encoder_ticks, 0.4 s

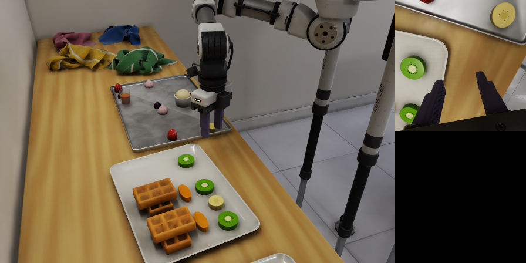R joints 38 100 -90 121 -82 85 134, 622 165 78, 1 1 -100, -78 -63 -1, 44. Torso joints 636. Base. Camera 799 929 583, -15 -82 -55, -98 19 -2
2477,3183,1025,3427,1115,3010,3574,44,636,0,0,2048

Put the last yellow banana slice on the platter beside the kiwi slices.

2642,3176,1001,3514,1087,2987,3573,44,636,0,0,2048
